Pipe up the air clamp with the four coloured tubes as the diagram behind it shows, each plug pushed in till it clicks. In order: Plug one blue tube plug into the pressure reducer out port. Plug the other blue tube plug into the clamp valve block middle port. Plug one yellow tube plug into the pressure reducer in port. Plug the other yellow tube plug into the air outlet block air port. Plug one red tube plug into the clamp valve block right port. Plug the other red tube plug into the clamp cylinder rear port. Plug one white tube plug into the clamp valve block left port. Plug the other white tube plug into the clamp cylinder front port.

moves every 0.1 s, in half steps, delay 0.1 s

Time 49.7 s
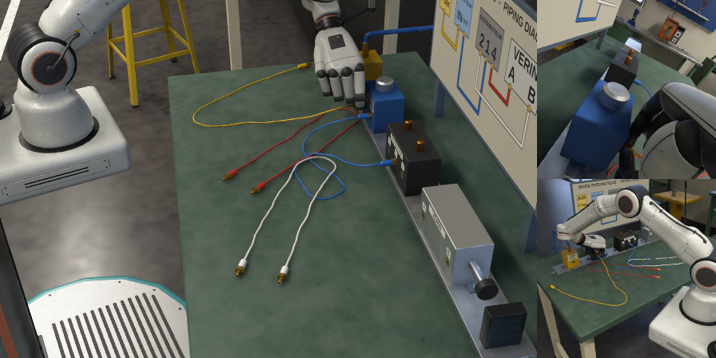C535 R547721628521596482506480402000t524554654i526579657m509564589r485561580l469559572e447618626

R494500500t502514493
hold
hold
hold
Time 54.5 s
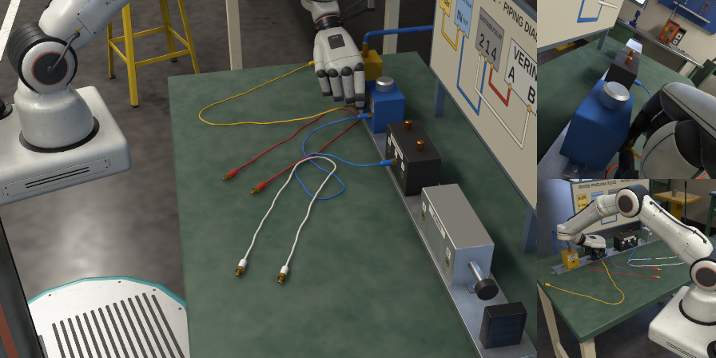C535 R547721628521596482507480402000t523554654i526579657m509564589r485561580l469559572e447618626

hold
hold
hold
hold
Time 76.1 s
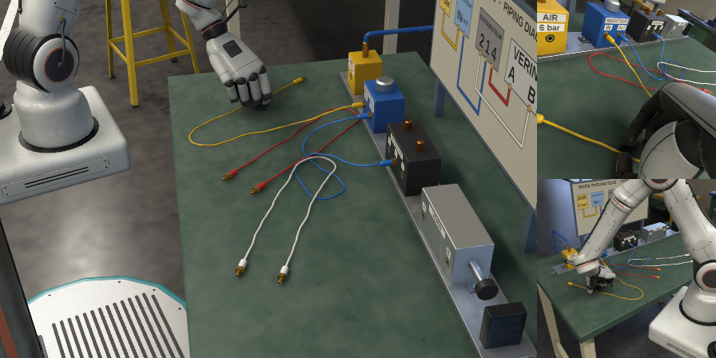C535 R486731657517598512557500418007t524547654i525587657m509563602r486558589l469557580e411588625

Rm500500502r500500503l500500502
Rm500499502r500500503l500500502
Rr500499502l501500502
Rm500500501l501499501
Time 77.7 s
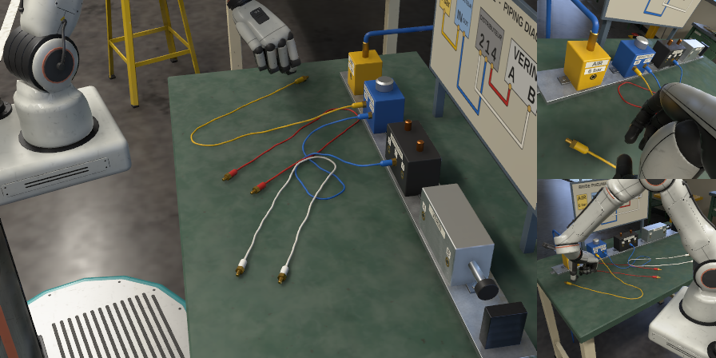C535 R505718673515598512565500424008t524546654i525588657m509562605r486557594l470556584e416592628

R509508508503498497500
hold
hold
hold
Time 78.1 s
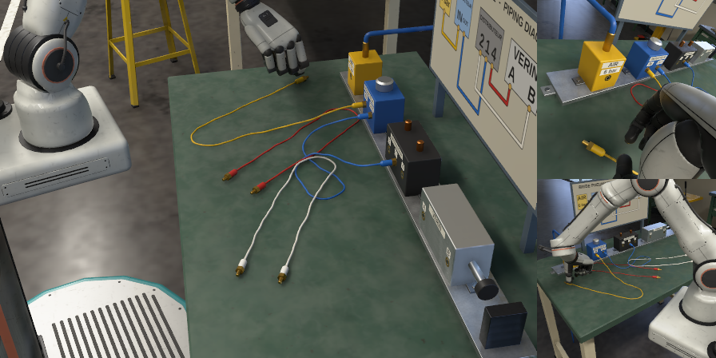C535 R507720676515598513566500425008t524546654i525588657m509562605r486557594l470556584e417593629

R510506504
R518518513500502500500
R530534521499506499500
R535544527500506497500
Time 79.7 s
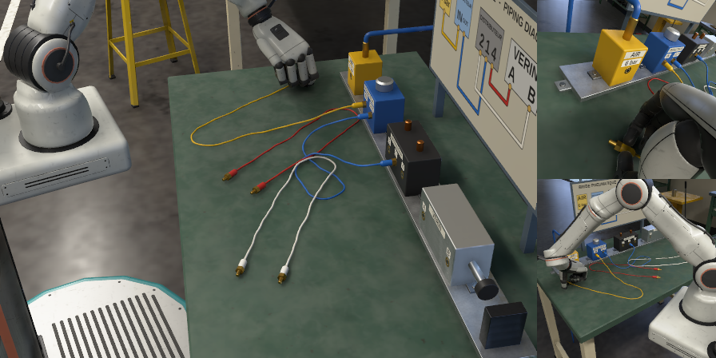C535 R514732681517598513564499423000t524551655i526581657m509562605r486557594l470556584e425604637

R500500497t500500499i500498498m500500499r500500499
Rt501503498i501496497m500500496r500500496l500500497
Rt501505498i501495498m500500495l501500496
R500500497m500500495r500500496l501501496
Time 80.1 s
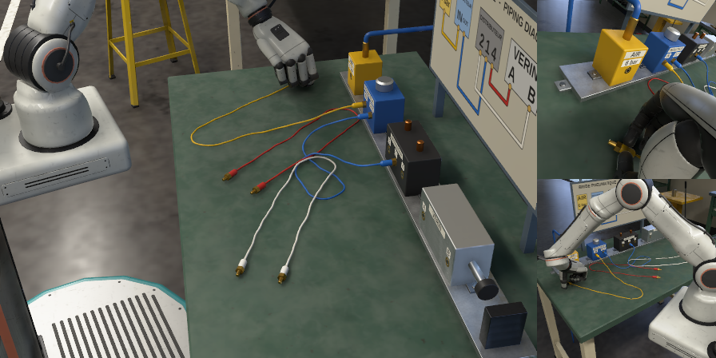C535 R514732681517598513564499423000t524551654i526579656m509562601r486557590l470556581e425604637

Rt501506498m500500496r500500496l501501496
R499500499i501496498m500500496r500500496
Rm500500496r500501496l500501497
Rm500500496r499501496l500501497
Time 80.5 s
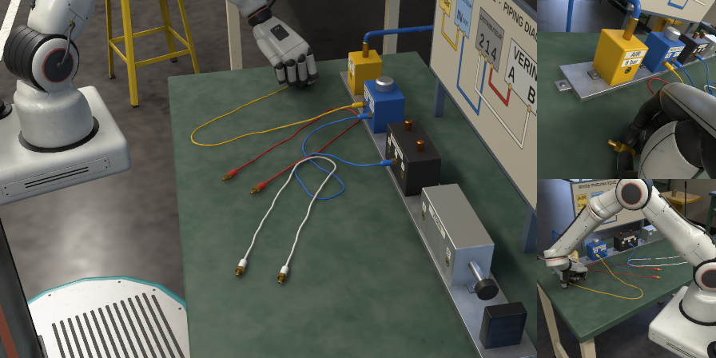C535 R514732681517598513564499423000t524552654i527579656m509562596r487557586l470557577e425604637

Ri500495498m500500496r499501496l500501497
Rm500500496r499501497l500501497
hold
R500502497m500501497r500502498l500501498
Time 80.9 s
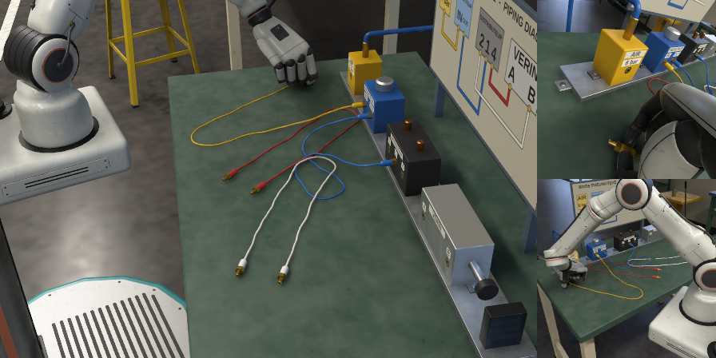C535 R514732681517598513564499423000t524552654i526579656m509562591r486558581l469559573e425604637

hold
R500492497t501508497i501493496m500501499r500502499
R500484497500502500500t501509497i501492496m500501500r499502499
R503466489501508499500
R508444477501516499500i501491496
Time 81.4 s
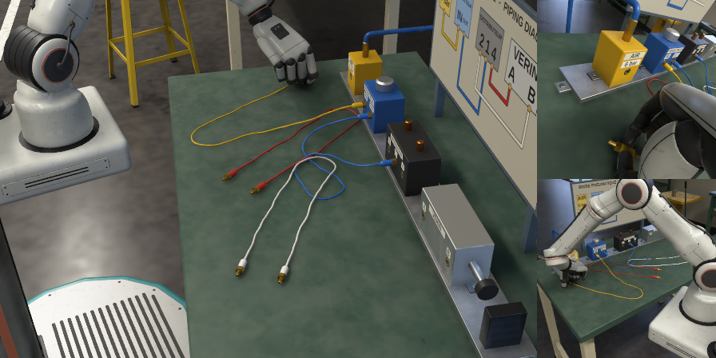C535 R515730681517598513563499422000t524552654i526579656m509564589r486561580l469560572e424602636

R517434460501530499500i502491496
R527442445503546497500
R535466433503556497500
R542494429501560499500
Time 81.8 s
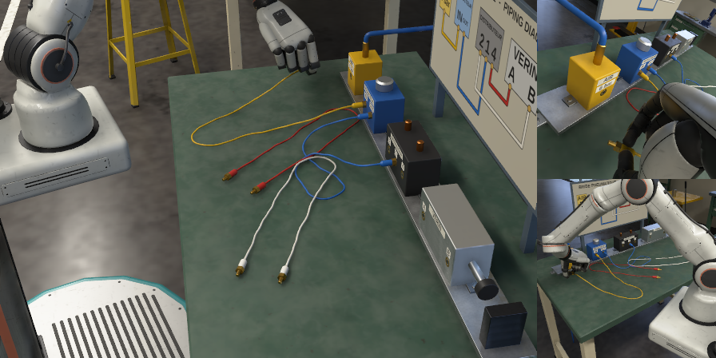C535 R520718672522597510540500408000t524552654i527579656m509564589r485561580l469560572e426601632

R552514445497550503500
R564524476497526509500
R562522494499510510500
R545510500
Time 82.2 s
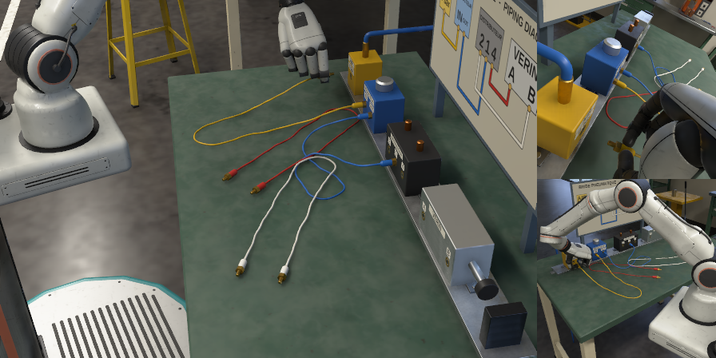C535 R532721662521598503511500401000t524552654i527579656m509564589r485561580l469560572e439615635

R524500501
hold
hold
hold
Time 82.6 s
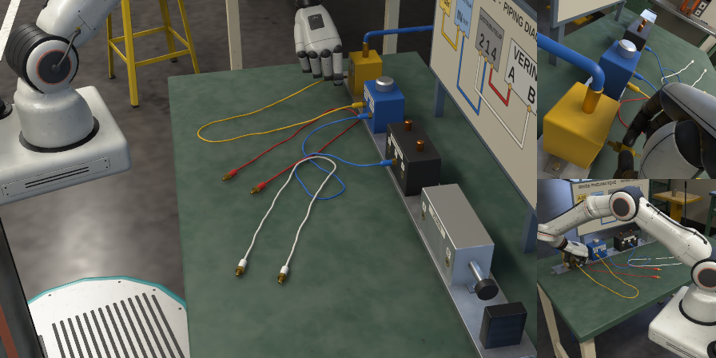C535 R536721663519598502511500401000t524552654i527579656m509564589r485561580l469560572e441618635

hold
R500498497
R501498499
hold
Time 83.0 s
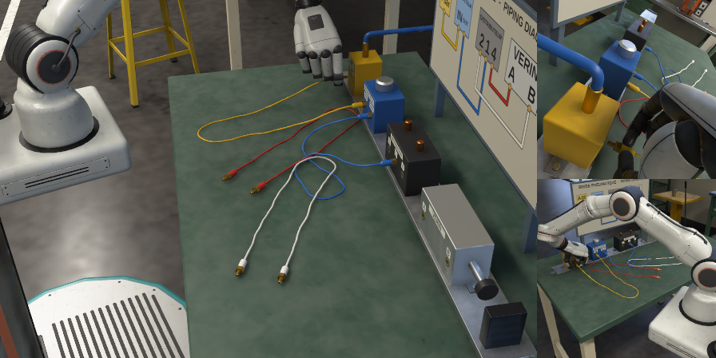C535 R537721663520598502511500401000t524552654i527579656m509564589r485561580l469560572e441618635

hold
hold
R501496499499502501500
R506494500499506504500
R508494500500508503500t502509496i501492496
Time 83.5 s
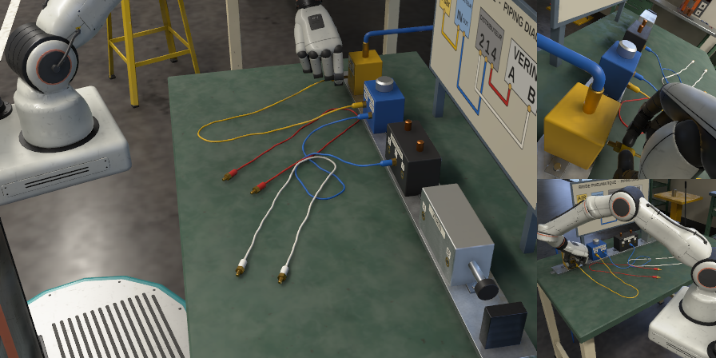C535 R537721663519598501510499400000t524552654i527579656m509564589r485561580l469560572e442620636

R511496500
R510498501
R508498500
R510498499
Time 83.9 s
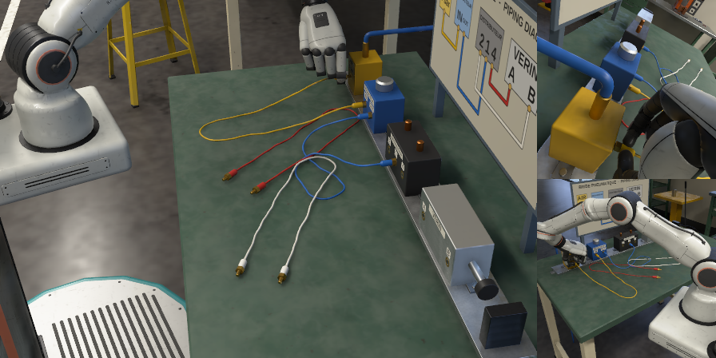C535 R539721663518598501507500400000t524552654i526579656m509564589r485561580l469560572e443623636

R507498499
hold
hold
hold
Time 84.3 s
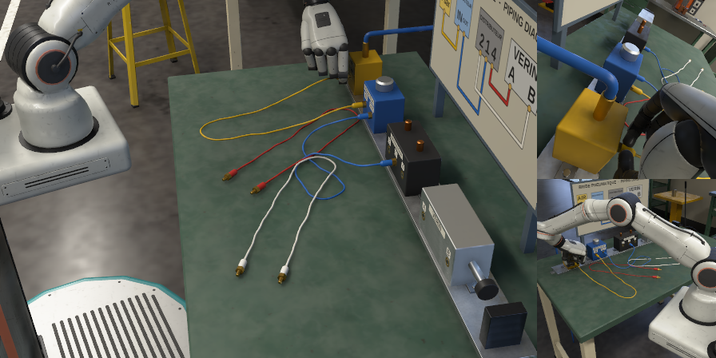C535 R540721663518598501507500400000t524552654i526579656m509564589r485561580l469560572e444623636

Rt503511495i502490495
Rt503514493i502487493
R504496499t503515493
R507496499500502500500t503515493i503486493
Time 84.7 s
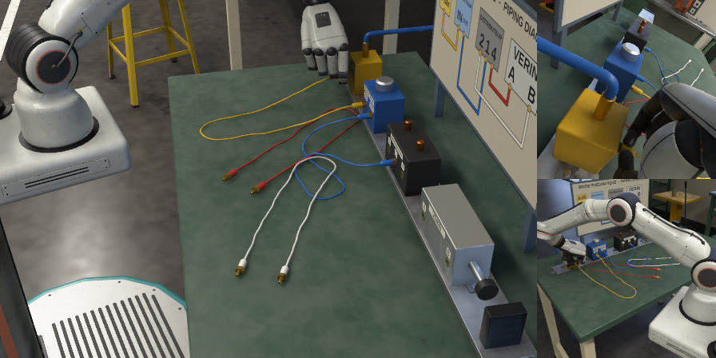C535 R540721663518598501507500400000t524553654i526579656m509564589r485561580l469560572e444624636

R510498499
R514498500500502500500
R517496500i502485492
R518496501
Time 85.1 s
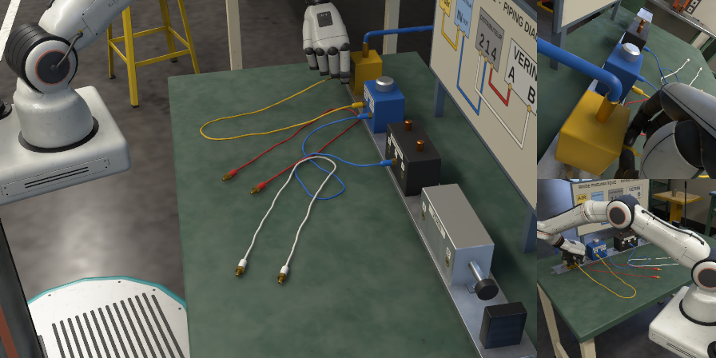C535 R542721664518598500505499400000t523554654i526579657m509564589r485561580l469560572e445626637

R517498500
R516496501
hold
R513498499
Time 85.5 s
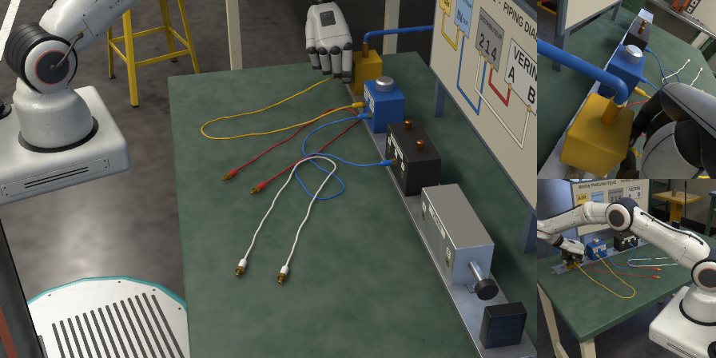C535 R543721664518598500505500400000t521554653i526579657m509564589r485561580l469560572e446628637

hold
R511498500
hold
R506498497
R500498497
R496500496501496501500
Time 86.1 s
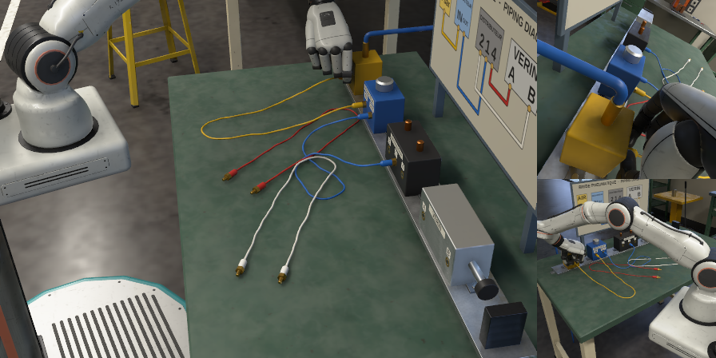C535 R543721664518598500505500400000t521554654i526579657m509564589r485561580l469560572e445627637

R493500496
R493500496500498500500
hold
hold
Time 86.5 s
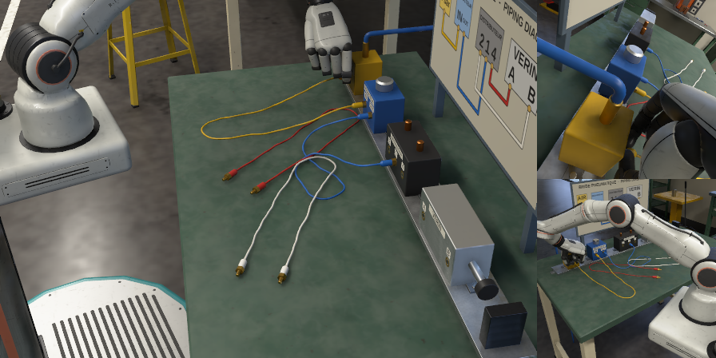C535 R542721664518598501507500400000t523553654i526579656m509564589r485561580l469560572e445625636

Rt503514493
Rt502511495i502489494
R497500497t501504498i501496498
Rt500499500i500501500
R499500499t500499500
Rt500498500i499502500
Rt500498500i499502500
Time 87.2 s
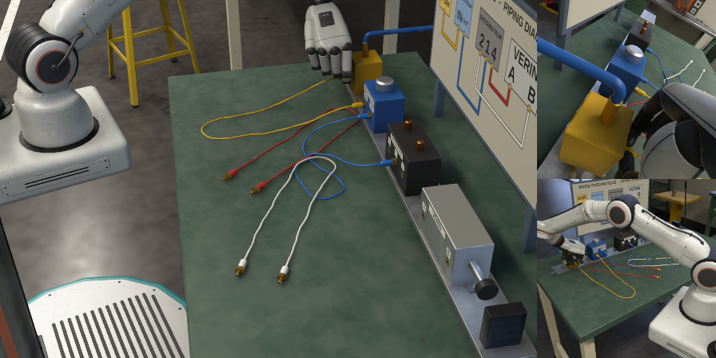C535 R542721664518598501507500400000t523551654i526581657m509564589r485561580l469560572e445625637

R497498497t501494501i499506500m500499502r500499502l500499502
R490486496t501494500i499508499m500499508r501496505
R480470494t501496500i499505499m500497510r500497509l501497507
R460456492t501499500i500501500m500499510r500499506l501499504
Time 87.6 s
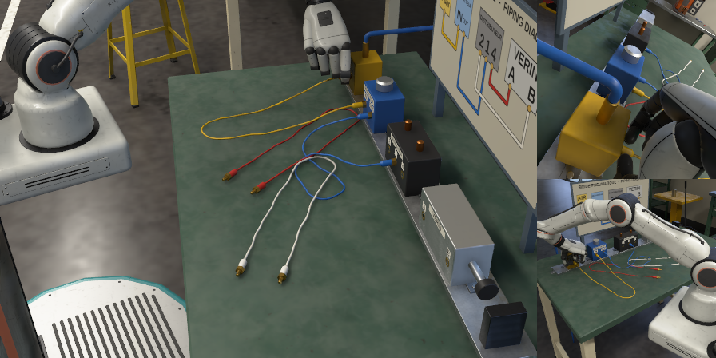C535 R540718663518598501507500400009t524545654i525589656m509562597r486557585l469558576e443622636

R443452489m500500507r500500504l501498507
R448460490m500500503r500500503l501499506
R462476493m500500503r500500503l501498504
R480492494r500500503l501500502
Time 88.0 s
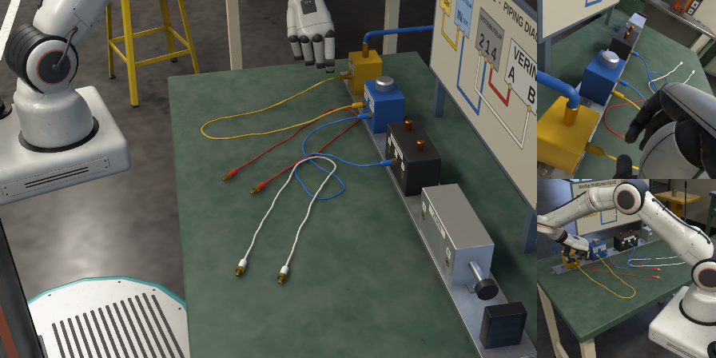C535 R530710662519598502507500400008t524545654i525588656m509561603r486557591l470555583e436610633

Rr500500503
R499498499l500500501
hold
hold
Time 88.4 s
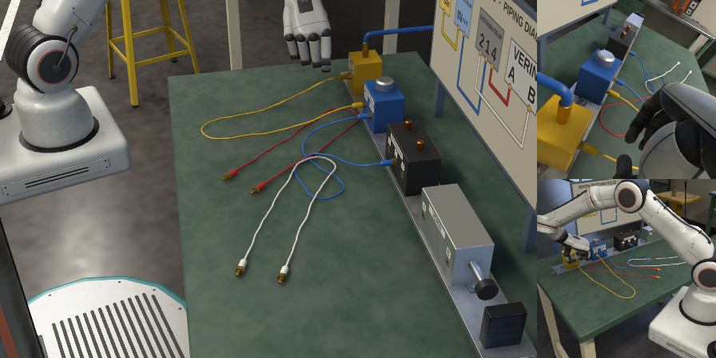C535 R529710662518598501507500400008t524545654i525588656m509561605r486557593l469555585e436610633

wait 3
R497498497
hold
R499498499
hold
B499496500
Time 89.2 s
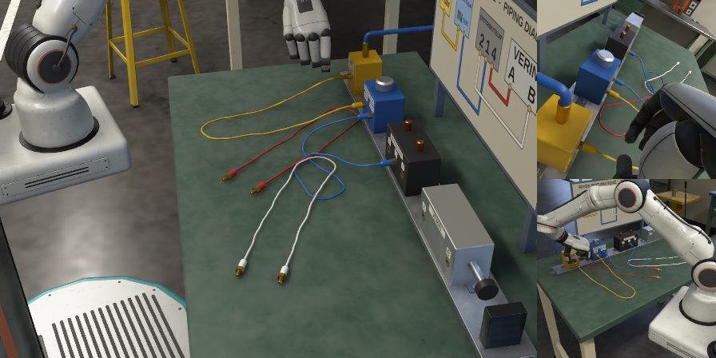C535 R529710662518598501507500400008t524545654i525588656m509561605r486557593l469555585e436610633

B496484500
B492470500
B490464500
B492468500
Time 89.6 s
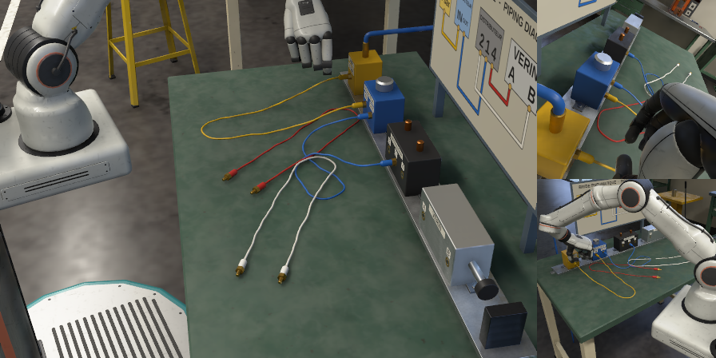C535 R531710653518598501507499400008t524545654i525588656m509561605r486557593l469555585e437610622

B496482500
hold
hold
hold
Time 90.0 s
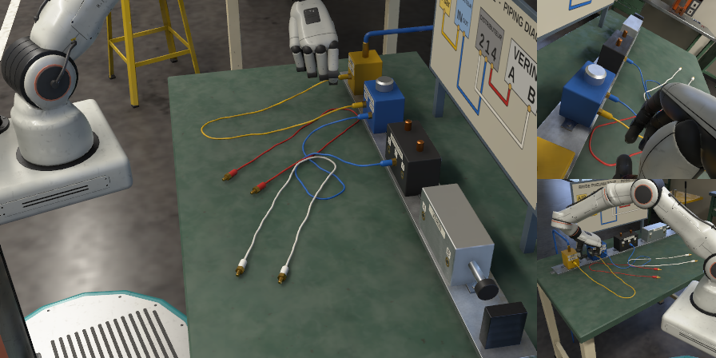C535 R532710646518598502507500400008t524545654i525588656m509561605r486557594l469555585e438610618

hold
hold
hold
hold
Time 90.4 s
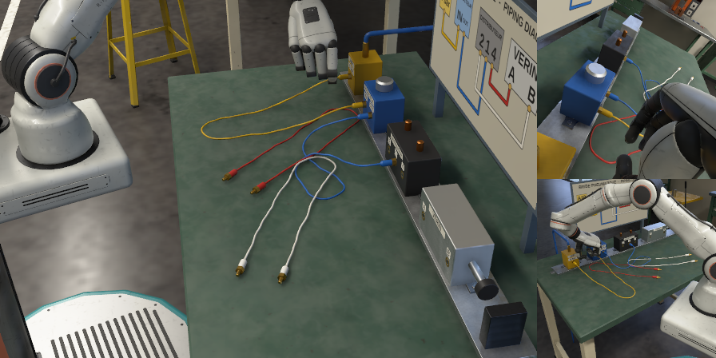C535 R532710646518598501507500400008t524545654i525588656m509561605r486557594l469555585e438610618

R496498493503494500500
R493496487508486500500
R487494476517474503500
R483492466524462504500
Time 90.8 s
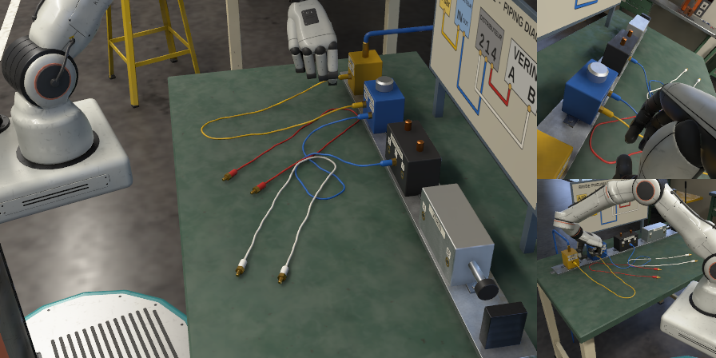C535 R531710645516598509518506402008t524545654i525588656m509561605r486557594l469555585e435603613

R477492458528452508500
R474492455530446510500
R476492456528444511500
R476492459524444513500
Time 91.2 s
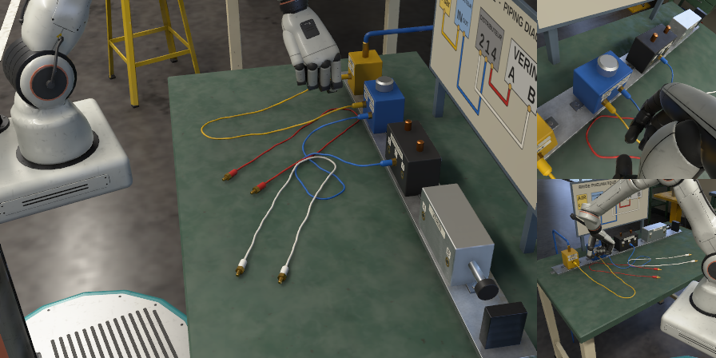C535 R525709637501595532552527419008t524545654i525588656m509561605r486557594l469555585e425589597

R480492463517444511500
R481494465513446510500
R480494466510446510500
R477496466507446510500
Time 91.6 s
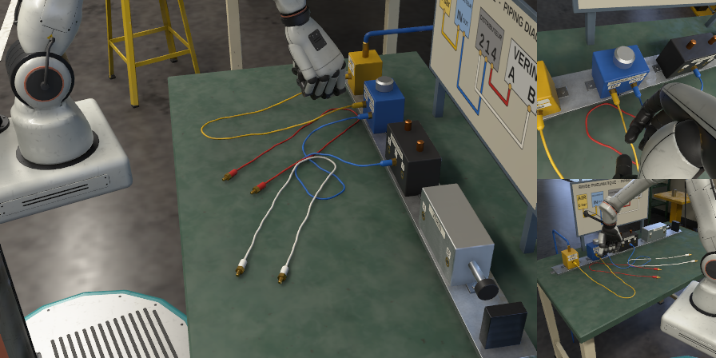C535 R520709630478591537577539449008t524545654i525588656m509561605r486557594l469555585e422585588

R477496466506442506500
R476496468504440504500
R473496468503438503500
R472496466503438500500
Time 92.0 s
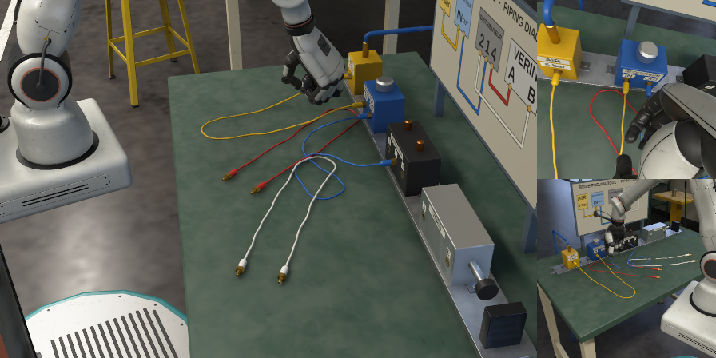C535 R514708623461589524590543488008t524545654i525588656m509561605r486557594l469555585e422584583

R470498465503436500500
R467498465501436501500
R469498466501436501500
R467498468503434500500
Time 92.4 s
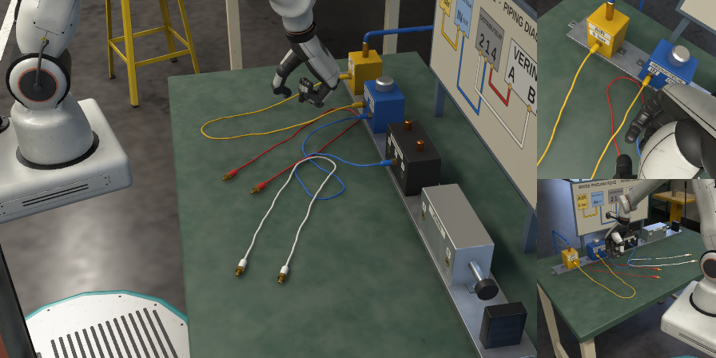C535 R507708614454589503585543531008t524545654i525588656m509561605r486557594l469555585e422584580

R466498466501434501500
R466498466501436501500
R464498468501436501500
R463500466501436501500
